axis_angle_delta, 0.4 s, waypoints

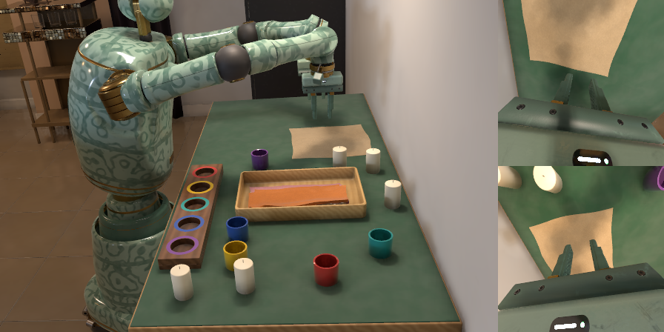R 653 -86 921, -1 -1 -100, -100 -5 1, 33. L 644 89 922, 1 0 -100, -100 -3 -1, 32. Base. Camera 577 -1522 1467, -10 89 -44, 99 7 -8

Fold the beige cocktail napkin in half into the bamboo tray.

right position: 0.2 0.0 -0.6; rotation: -0.06 -0.33 -0.94 0.1
left position: 0.3 -0.1 -0.6
base: 0.0 0.0 0.0
